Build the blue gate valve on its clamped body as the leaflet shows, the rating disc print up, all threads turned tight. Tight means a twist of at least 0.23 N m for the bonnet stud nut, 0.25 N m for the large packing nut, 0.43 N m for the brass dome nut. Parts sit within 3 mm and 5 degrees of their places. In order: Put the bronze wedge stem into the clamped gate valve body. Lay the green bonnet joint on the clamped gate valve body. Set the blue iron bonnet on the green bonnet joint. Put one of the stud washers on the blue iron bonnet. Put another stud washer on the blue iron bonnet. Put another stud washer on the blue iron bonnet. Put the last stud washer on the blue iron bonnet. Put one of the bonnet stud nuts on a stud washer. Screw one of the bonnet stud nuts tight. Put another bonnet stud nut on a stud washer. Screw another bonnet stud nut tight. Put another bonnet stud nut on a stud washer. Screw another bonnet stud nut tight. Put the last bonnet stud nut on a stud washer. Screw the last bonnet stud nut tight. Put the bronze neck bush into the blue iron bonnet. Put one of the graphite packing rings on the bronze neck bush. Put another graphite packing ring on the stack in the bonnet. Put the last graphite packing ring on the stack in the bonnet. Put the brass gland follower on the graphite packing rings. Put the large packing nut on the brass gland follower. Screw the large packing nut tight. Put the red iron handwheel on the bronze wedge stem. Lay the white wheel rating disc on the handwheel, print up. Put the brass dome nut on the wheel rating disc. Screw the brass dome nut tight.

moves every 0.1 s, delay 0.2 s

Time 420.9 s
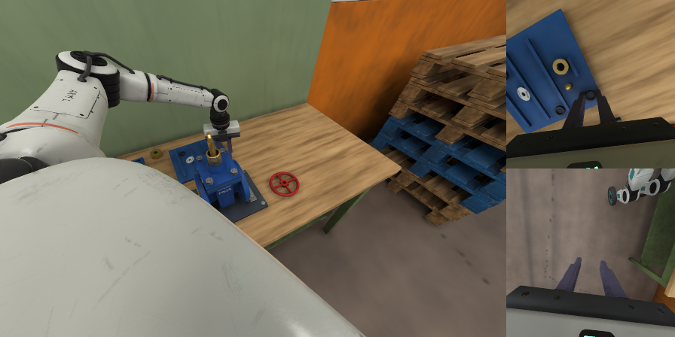C549 R665551199500600500455500589046e601490159 L470632384500600500597501523026e421531338 E540549

hold
L500494500
L500487499
L501477497
L501468494
L501460489
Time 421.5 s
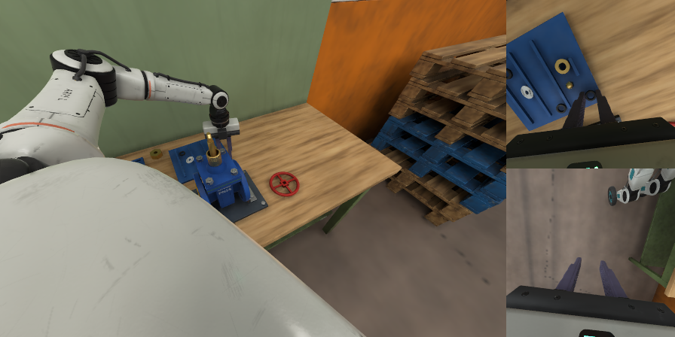C549 R665551199500600500455500589046e601490159 L470628383500600500597500523026e420531337 E540549

L501455484
L501454480
L501454477
L502455476
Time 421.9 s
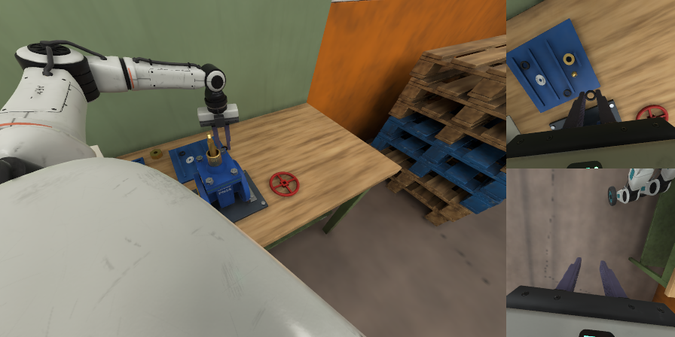C549 R665551199500600500455500589046e601490159 L471610378500600500597500523026e413527334 E540549

L502455475e491491493
L502456473
L502457471
L502458470
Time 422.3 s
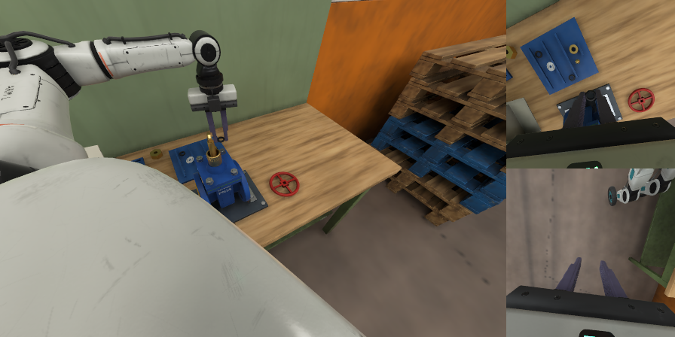C549 R665551199500600500455500589046e601490159 L472590368500600501597500523026e407525330 E540549

L502457470
L502457471
L503456472
L503456473e507483501
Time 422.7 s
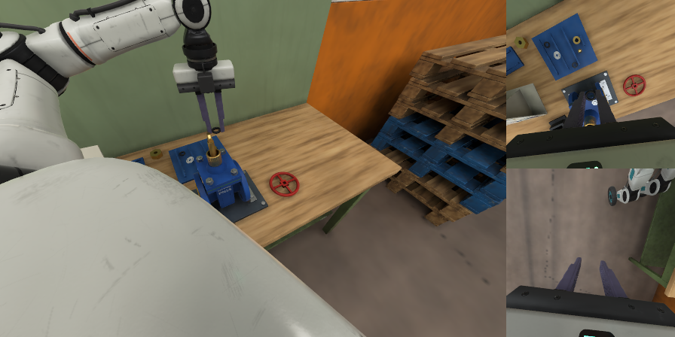C549 R665551199500600500455500589046e601490159 L473571355500600501597500524026e405523328 E540549

L502456474e507480500
L502455473e508477499
L503457473e507473496
L503466473e505473493
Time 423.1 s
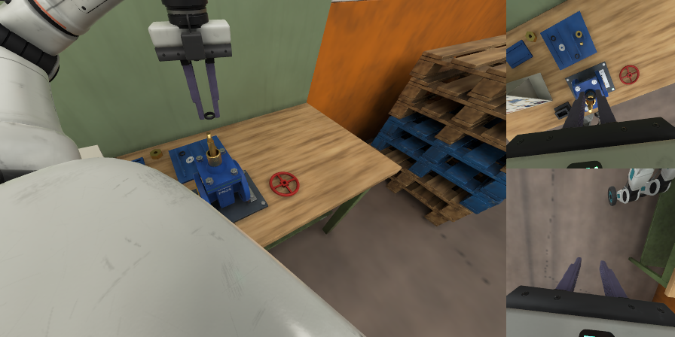C549 R665551199500600500455500589046e601490159 L474552343500600500597500523026e407516328 E540549

L502478475e503479493
L501498484e499493496
L500513495
L500513500
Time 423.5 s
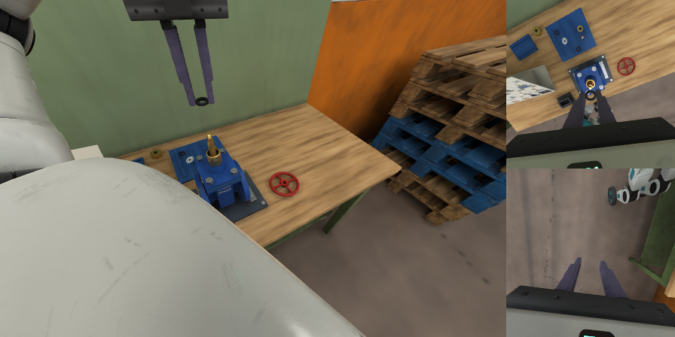C549 R665551199500600500455500589046e601490159 L475539333499600500597501523026e408506325 E540549

hold
hold
hold
hold
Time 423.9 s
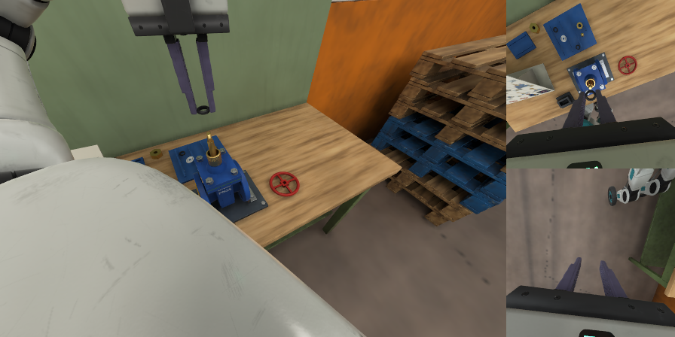C549 R665550199500600500455500589046e601489159 L475543332499600499597501523026e407507325 E540549

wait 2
L499507500
L499514500
L499521500
L499525501
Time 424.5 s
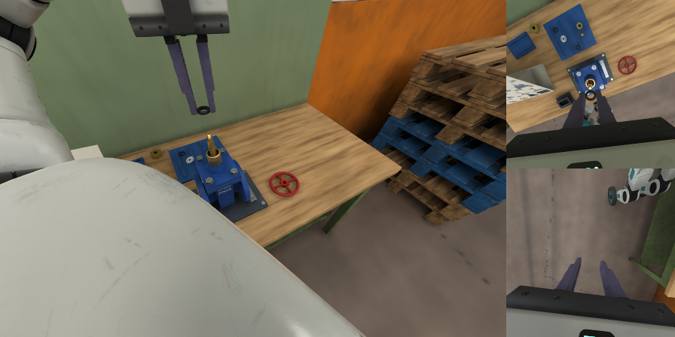C549 R665551199500600500455500589046e601489159 L475544332500600500597501523026e407508325 E540549

L499523501
L499519500
L500522499
L500525500
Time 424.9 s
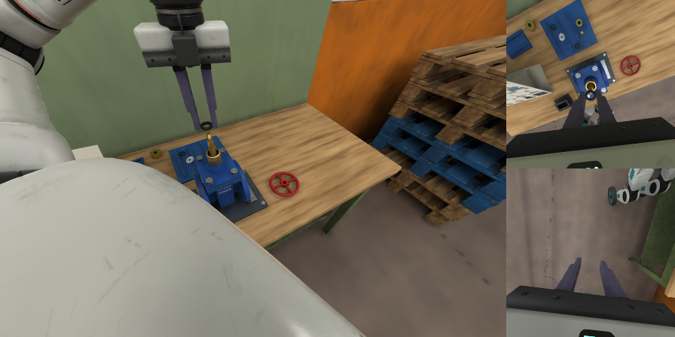C549 R665551199500600500455500589046e601489159 L474554332499600500597501523026e405513325 E540549

L500520500
L500514500
L500519500
L500525500
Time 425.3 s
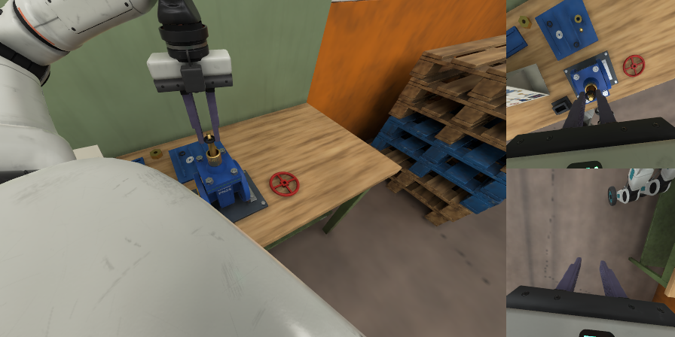C549 R665550199500600500455500589046e601489159 L474563332499600499597501523026e403518325 E540549

L500520500
L500510500
L500503500
hold
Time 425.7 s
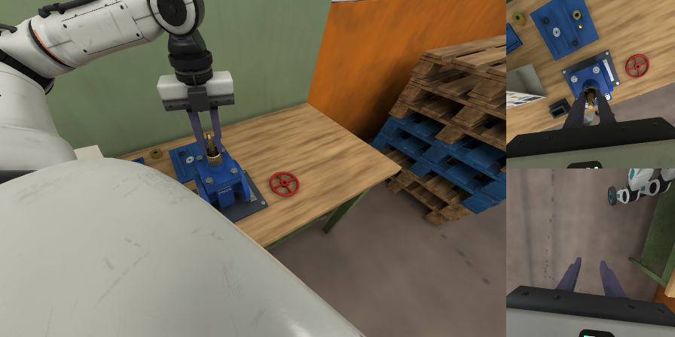C549 R665550199500600500455500589046e601489159 L474572332499600499597501523026e402521325 E540549

hold
L500500500500500500512
hold
hold
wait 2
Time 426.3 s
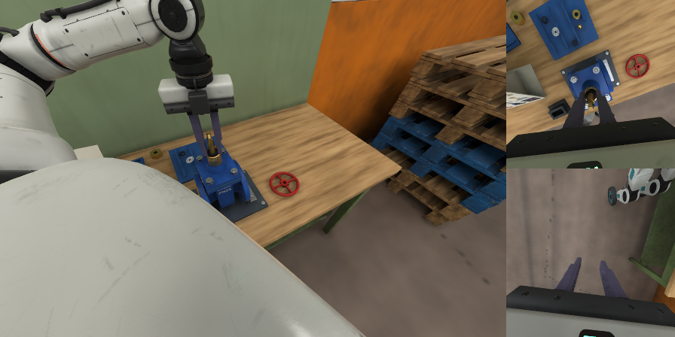C549 R665551199500600500455500589046e601489159 L474573332500600500597501523034e402522325 E540549

hold
L500490500
L500478500e502487499
L500466500e506482500
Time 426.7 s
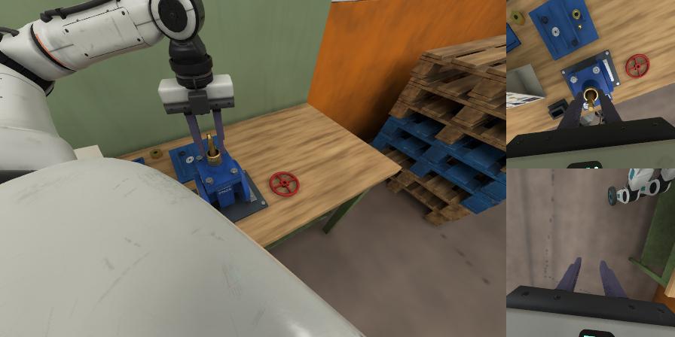C549 R665551199500600500455500589046e601489159 L474572332499600499597501523038e402522325 E540549

L500459502500499501500
L497464510500494501500
L494475519500489500500
L490496526500485500500
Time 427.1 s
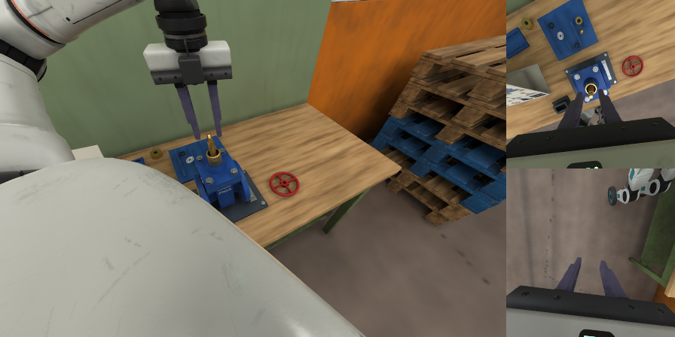C549 R665551199500600500455500589046e601489159 L474557333499600500597501525038e404516325 E540549

L488515529500482500500
L487525530500481500500
L488525530500482500500
L488524530501482500500
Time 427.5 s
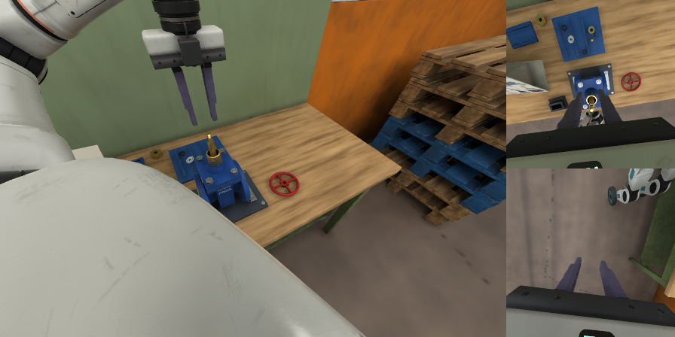C549 R665551199500600500455500589046e601489159 L470558344500600499588501547038e403517325 E540549

L487525530501481501500
L487525530501481501500
L488524530501482500500
L487524529501482500500
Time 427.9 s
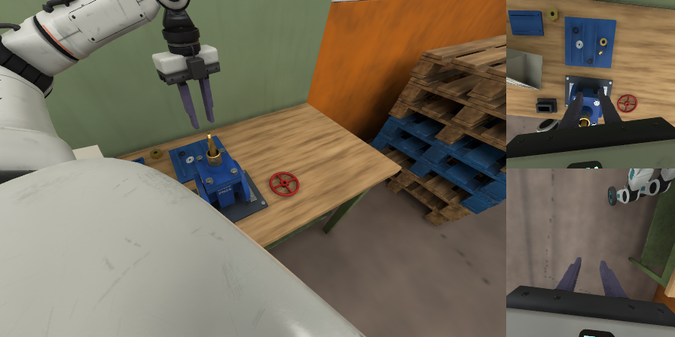C549 R665551199500600500455500589046e601489159 L464569357499600499571501570038e401522324 E540549

L486524528501482500500
L483524526501482500500
L479524523501481500500
L475523520501481500500
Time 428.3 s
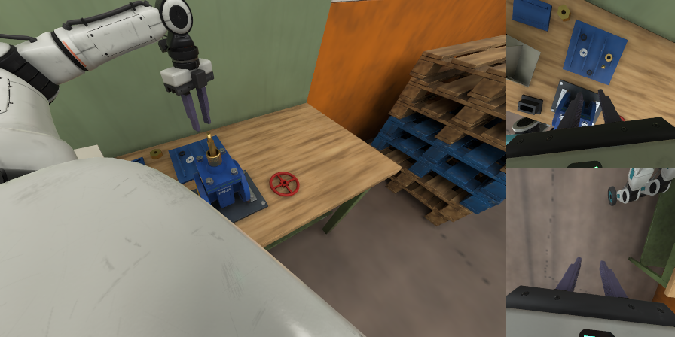C549 R665551199500600500455500589046e601490159 L458579370500600499550501587038e400525324 E540549

L472522517501482500500
L471522516501482501500
L471522516501482501500
L470523516501482500500
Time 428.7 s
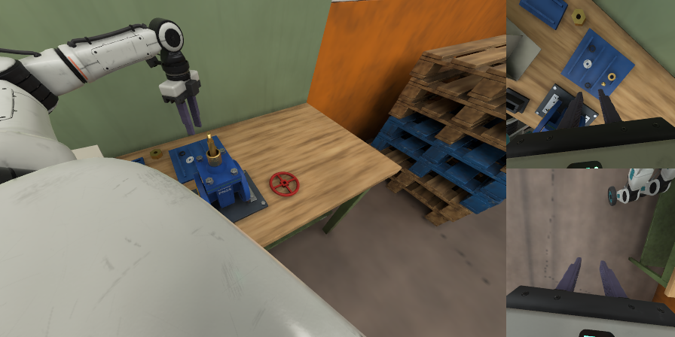C549 R665551199500600500455500589046e601490159 L446589378500600499523501597038e398529322 E540549

L470523516501482500500
L470522516501481500500
L471522516501481500500
L472524515500482500500
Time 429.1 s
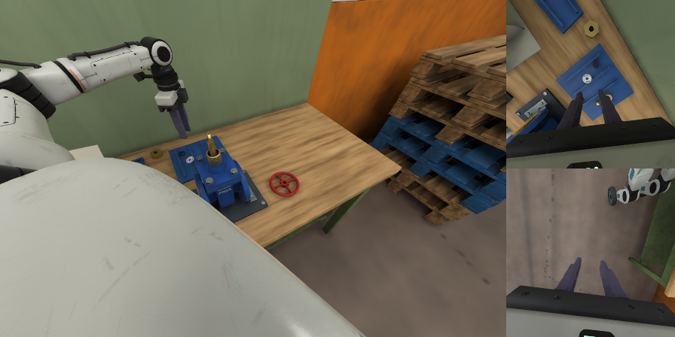C549 R665551199500600500455500589046e601490159 L433599385500600500496500600038e396532320 E540549

L474527514500483501500
L479534510501484501500
L485539507501487500500
L492535503501493500500
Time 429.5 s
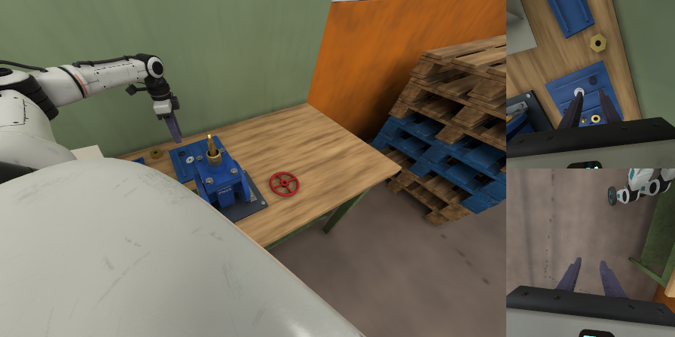C549 R665551199500600500455500589046e601489159 L421611391500600499469501595038e397532321 E540549

L497526501
L500513500
L500504500
hold
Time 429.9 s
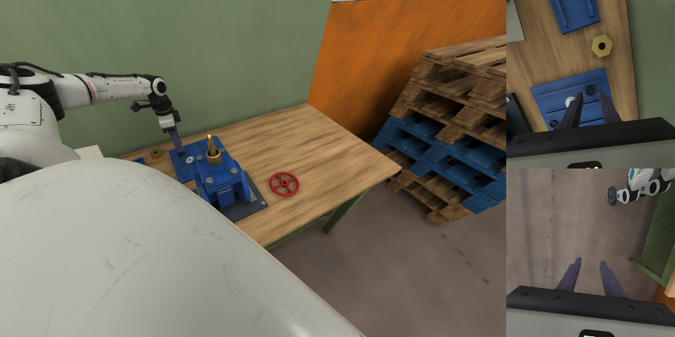C549 R665551199500600500455500589046e601489159 L418624392499600500460500592038e399533323 E540549

hold
hold
L501507500
L501515499
L500516499
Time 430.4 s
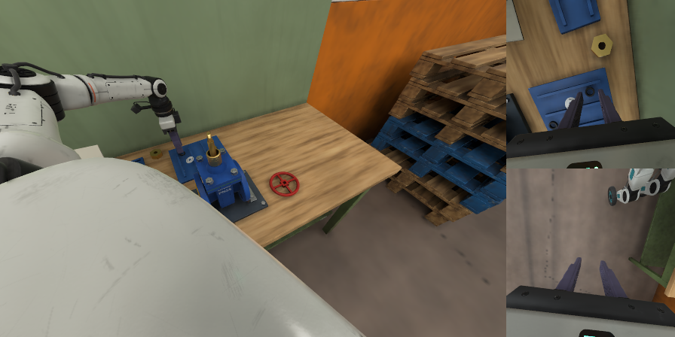C549 R665551199500600500455500589046e601489159 L418625392500600500460500592038e399533324 E540549

L501513500
L501508500
Le500503499
hold
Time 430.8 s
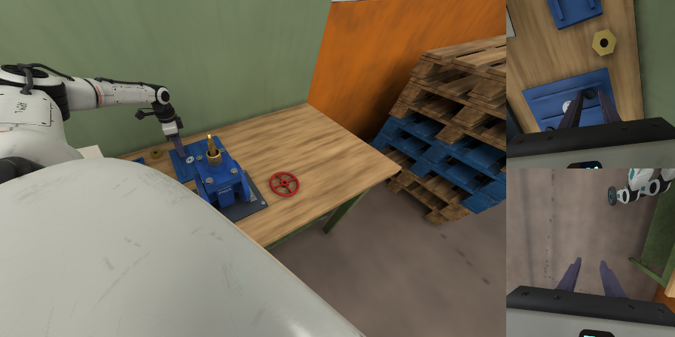C549 R665551199500600500455500589046e601489159 L419631392499600500461500592038e401533325 E540549

hold
L500500500
L500500500500500500484
hold
L500500500
hold
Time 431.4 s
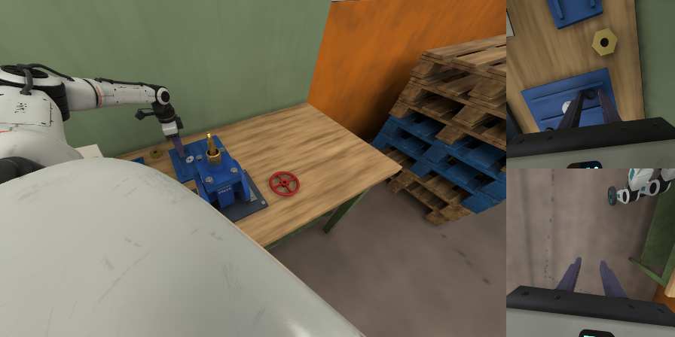C549 R665550199500600500455500589046e601489159 L419631392500600500460500592038e401533325 E540549

hold
hold
L500493500
L501485499
L506474498
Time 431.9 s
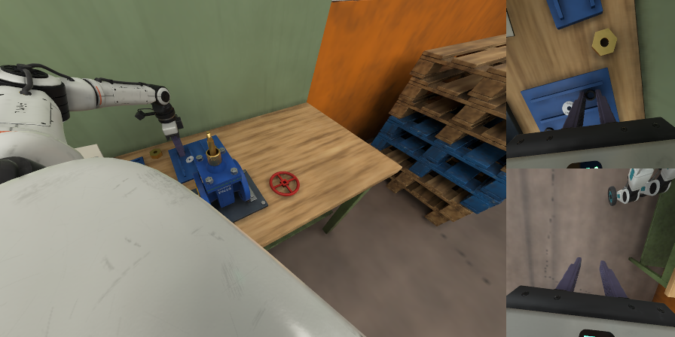C549 R665550199500600500455500589046e601489159 L419631392499600500461500592025e401533325 E540549

L511466496
L521461493
L530459489
L536459487
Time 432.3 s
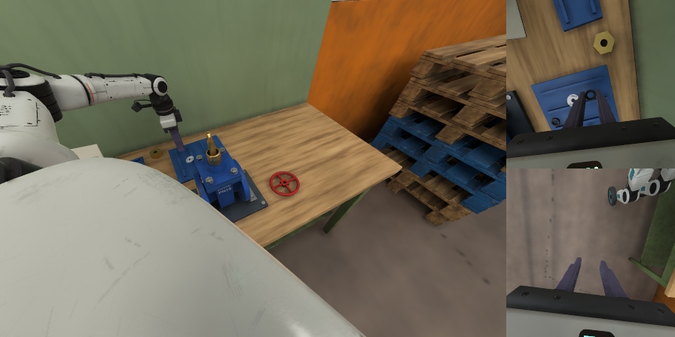C549 R665550199500600500455500589046e601489159 L421620391500600501461499592025e397533322 E540549

L538461486
L538462486
L538462485
L535461482
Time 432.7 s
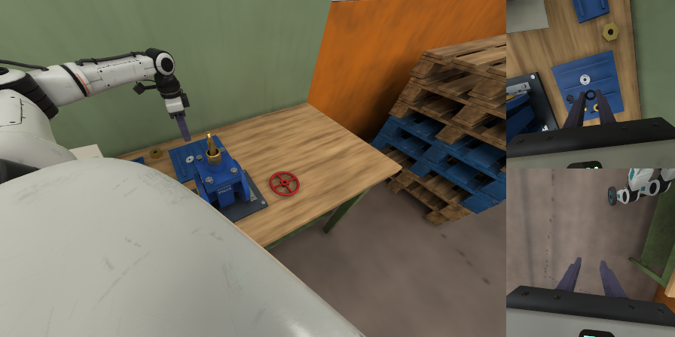C549 R665550199500600500455500589046e601489159 L436603386499600501460499592025e397532321 E540549

L533460480
L530460476
L528460473
L525459472
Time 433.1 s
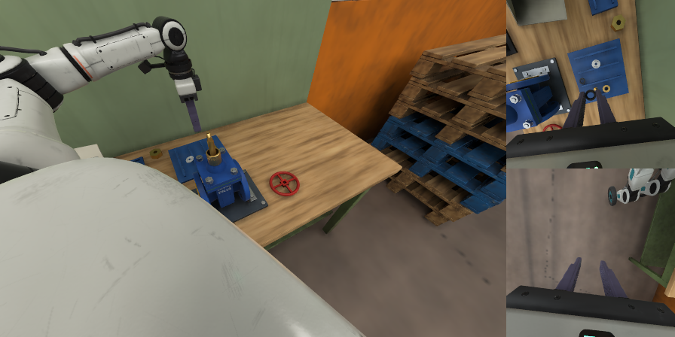C549 R665550199500600500455500589046e601489159 L451585379499600501460499592025e400529324 E540549

L524459471
L522460469
L519461467
L515463466
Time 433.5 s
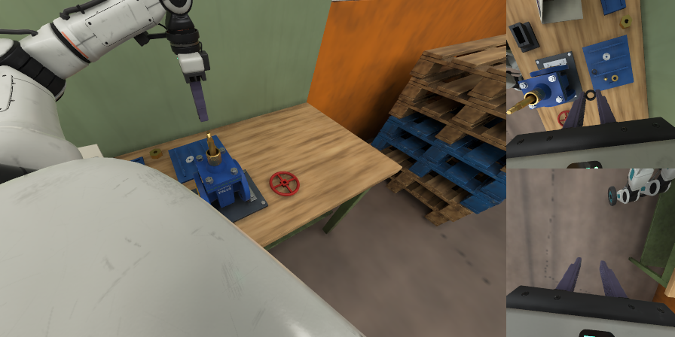C549 R665550199500600500455500589046e601489159 L462568367499600501460499592025e403524327 E540549

L511465465e505480499
L510465464e502469493
L510463463e503464490
L511469461e504470491
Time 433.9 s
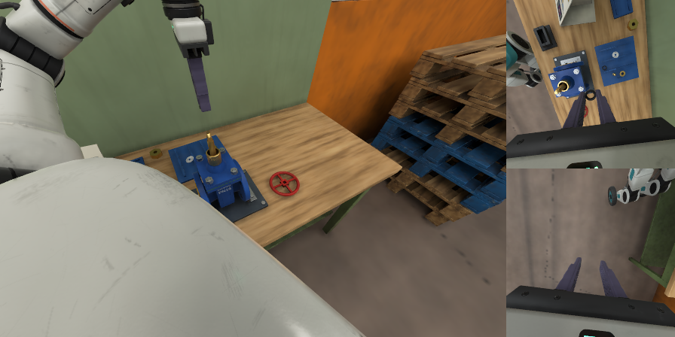C549 R665550199500600500455500589046e601489159 L469551352499600501460499592025e407517328 E540549

L511479461
L508496472
L504513488
L501516498
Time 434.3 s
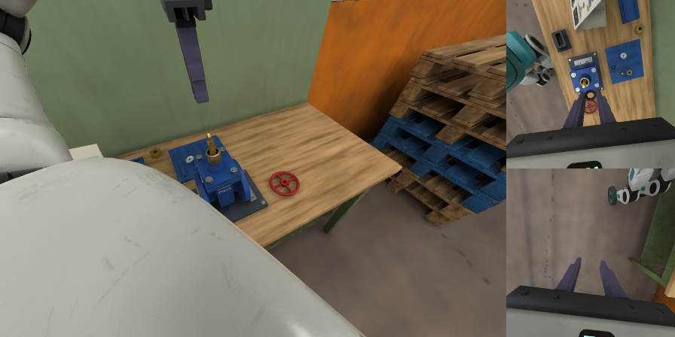C549 R665550199500600500455500589046e601489159 L474538335499600501460499592025e408504324 E540549

L500508501
hold
hold
hold
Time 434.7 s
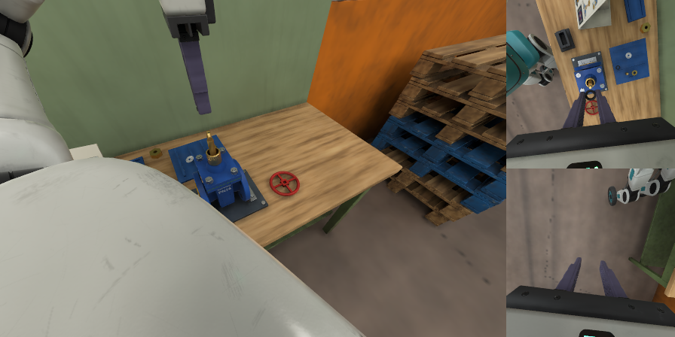C549 R665550199500600500455500589046e601489159 L475542332499600500460500592025e408506324 E540549

hold
hold
L499507500
L499515500
L498522500
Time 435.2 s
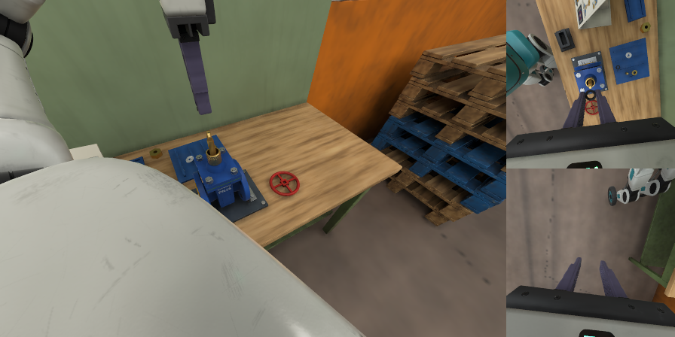C549 R665550199500600500455500589046e601489159 L475542332500600500461500592025e408506325 E540549

L499525499
L499523499
L500519500
L500521500
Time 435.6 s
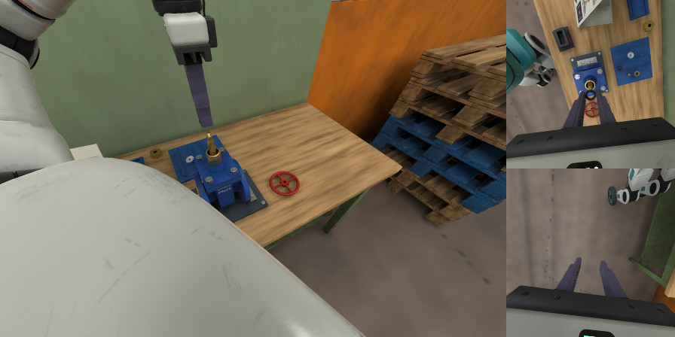C549 R665550199500600500455500589046e601489159 L474551332499600500461500592025e405511325 E540549

L500524500
L500520500
L500514500e496503498
L500519500
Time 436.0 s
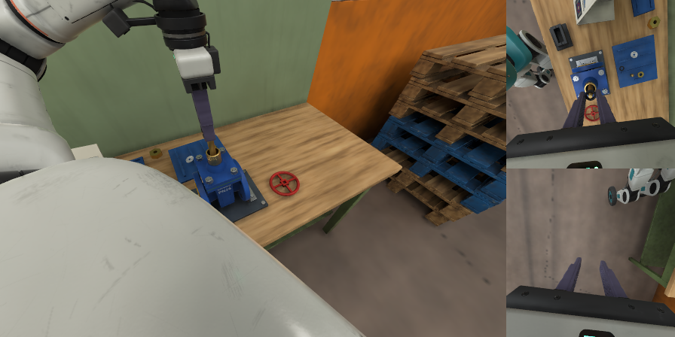C549 R665550199500600500455500589046e601489159 L474560332499600500461500592025e404516325 E540549

L500525500
L499521500
L500511500
L500504500
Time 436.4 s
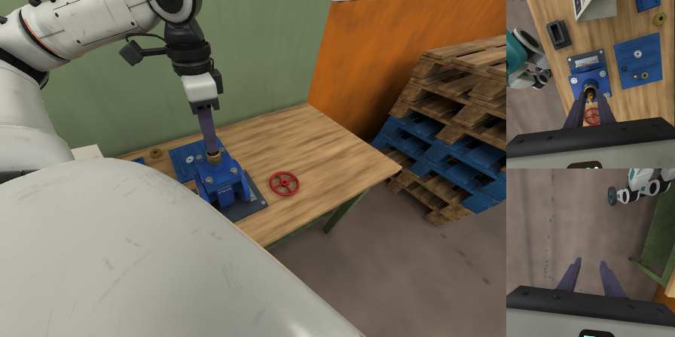C549 R665550199500600500455500589046e601489159 L474570332499600500461500592025e402519325 E540549

hold
hold
L500500500500500500513
hold
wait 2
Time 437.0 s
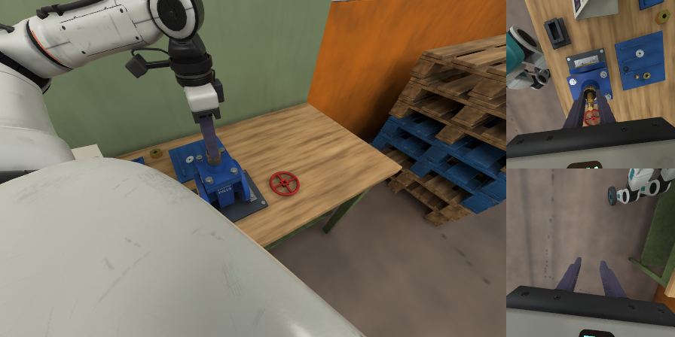C549 R665550199500600500455500589046e601489159 L474572332500600500461500592025e401521324 E540549

hold
hold
hold
hold
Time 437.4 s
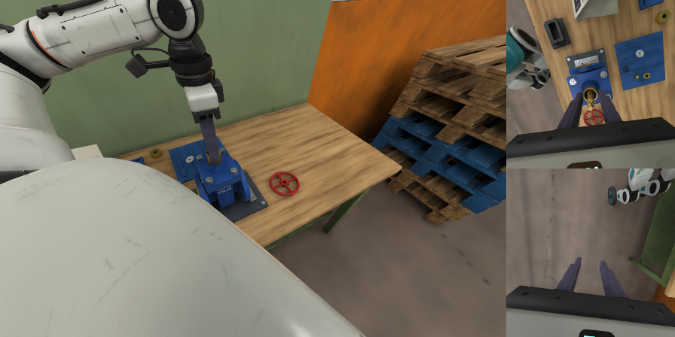C549 R665550199500600500455500589046e601489159 L474572332500600500461500592038e401521324 E540549

L500491500
L500480500
L500468500
L501460503
L502460513
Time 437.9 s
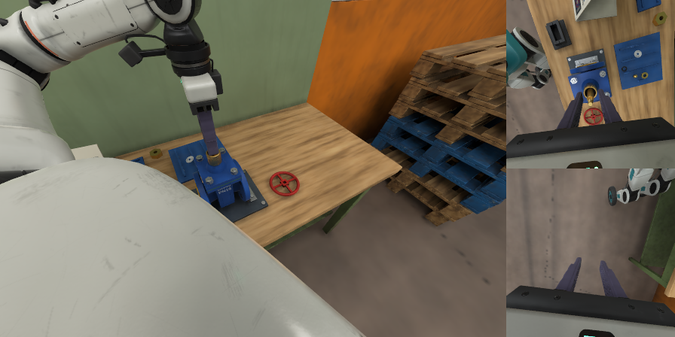C549 R665550199500600500455500589046e601489159 L474567332500600500461500592038e402519325 E540549

L504468525e512479502
L506489536e511485503
L506508544
L503523545
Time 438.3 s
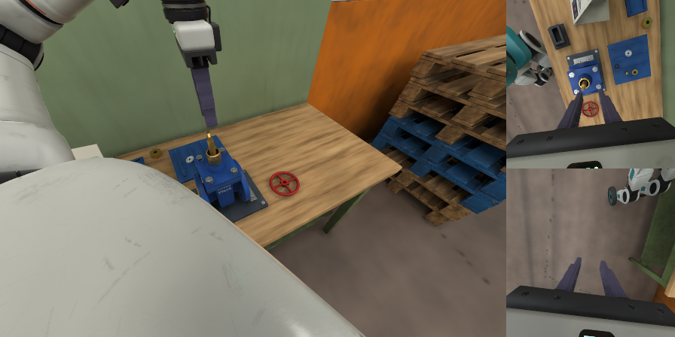C549 R665550199500600500455500589046e601489159 L475551340500600500461500592038e406511326 E540549

L498531542
L492537536
L487541530
L483545523
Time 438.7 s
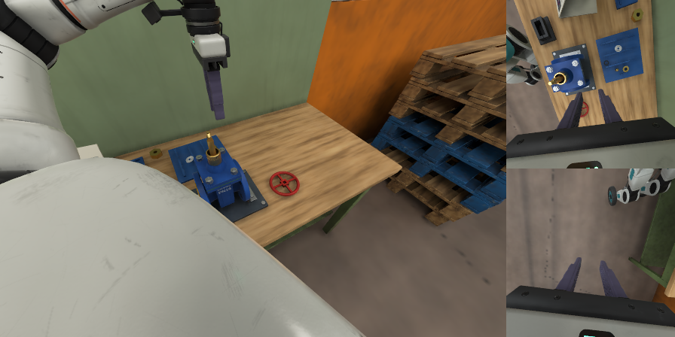C549 R665550199500600500455500589046e601489159 L476559356499600499461501592038e410511328 E540549

L481546518
L479547513
L478546509
L478546506
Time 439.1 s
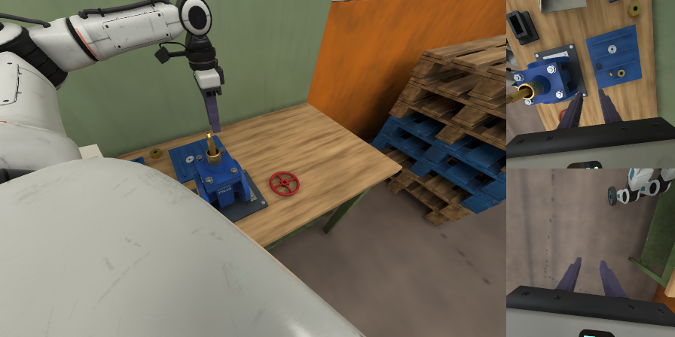C549 R665550199500600500455500589046e601489159 L469578367499600499461500592038e406520328 E540549

L477546505
L477546505
L478545506
L482544504
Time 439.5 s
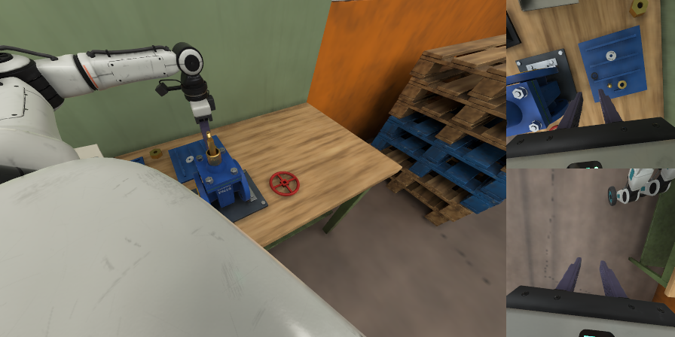C549 R665550199500600500455500589046e601489159 L458601370500600500461500592038e400528324 E540549

L487542503
L492534502
L498524501
L500512500
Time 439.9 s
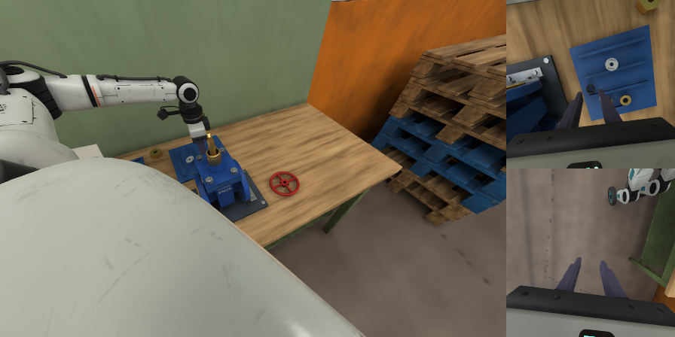C549 R665550199500600500455500589046e601489159 L451620371499600500461500592038e398532323 E540549

hold
hold
L500500500
hold
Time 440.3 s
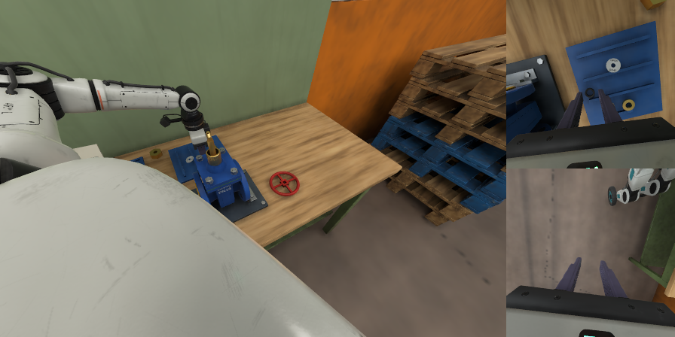C549 R665550199500600500455500589046e601489159 L451624372499600500461500592038e399532323 E540549

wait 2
L502507499
L503514499
L502515499
L501512499
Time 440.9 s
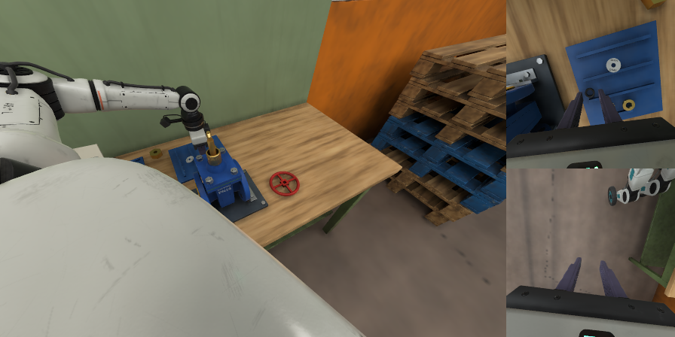C549 R665550199500600500455500589046e601489159 L451625372500600500461500592038e399532324 E540549

L500507500e500503501
L500503500e499504500
hold
L500500501
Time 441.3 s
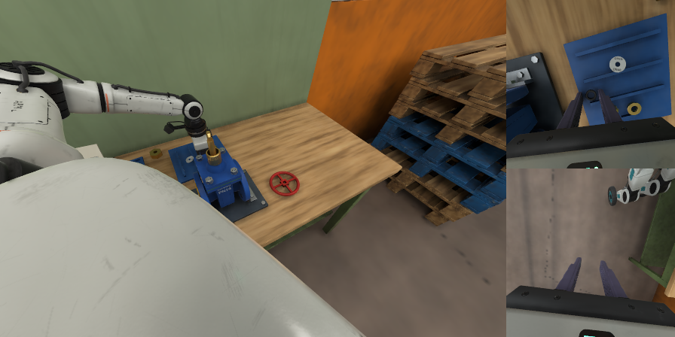C549 R665550199500600500455500589046e601489159 L452630371500600500461500592038e401532325 E540549

hold
L500500500500500499484
hold
L500500500500500500500
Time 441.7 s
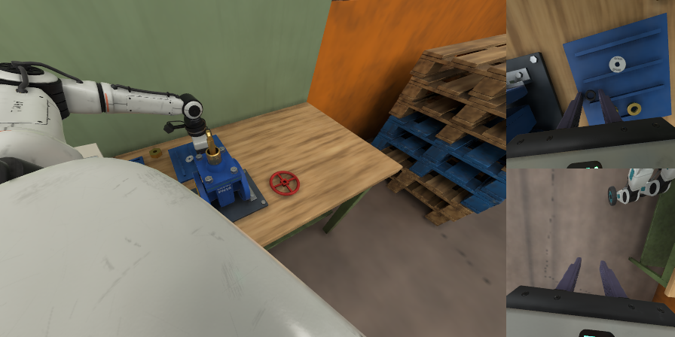C549 R665549199500600500455500589046e601489159 L452630371500600500461500592038e401532325 E540549

hold
hold
hold
L500500500500500500496
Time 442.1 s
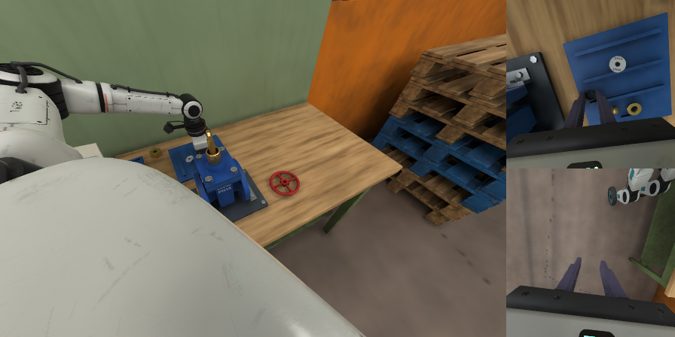C549 R665549199500600500455500589046e601489159 L452630371500600500461500592026e401532325 E540549

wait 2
L500494500
L501486500
L503476499
L506467497
L510458496
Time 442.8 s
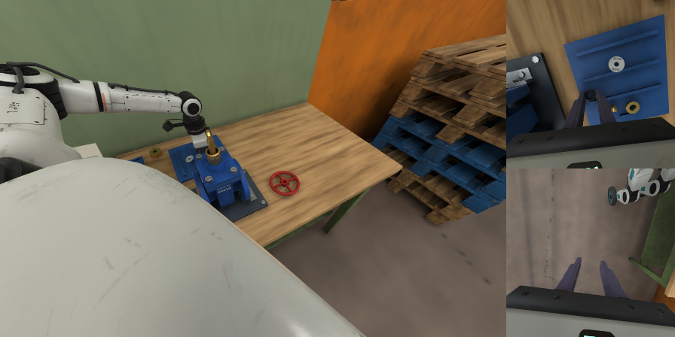C549 R665549199500600500455500589046e601489159 L452627371500600500461500592025e400532324 E540549

L515453493
L518452491
L518452491
L518452491
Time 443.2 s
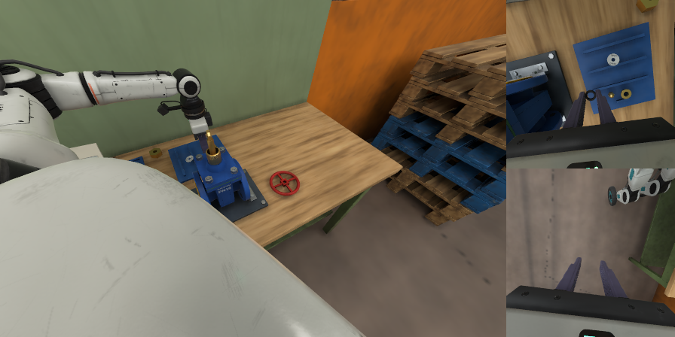C549 R665549199500600500455500589046e601489159 L456610370500600501460500592025e398532322 E540549

L519452490
L519452490
L518452490
L518452490
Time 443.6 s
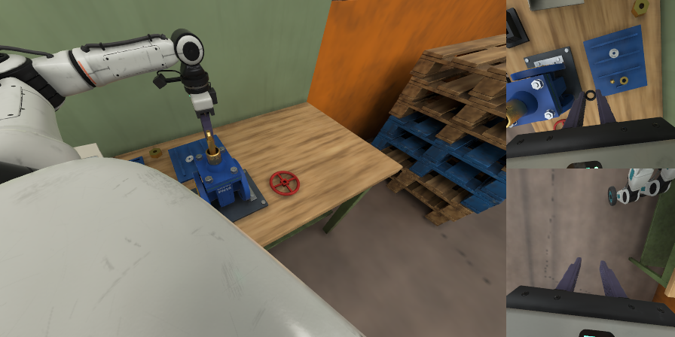C549 R665549199500600500455500589046e601489159 L464589366500600501461500592025e401528325 E540549

L518452489
L516452485
L512454480e512479504
L507457473
